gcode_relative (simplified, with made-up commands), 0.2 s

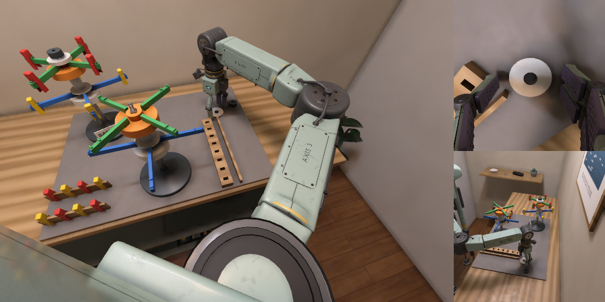R 758 253 41, -1 0 -100, 99 -16 -1, 79. Base. Camera 224 23 539, 56 19 -80, 33 -95 0

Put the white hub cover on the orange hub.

G91 G1 X-0.6 Y0.4 Z-0.7 A0.0 B-0.1 C0.1 S39.2
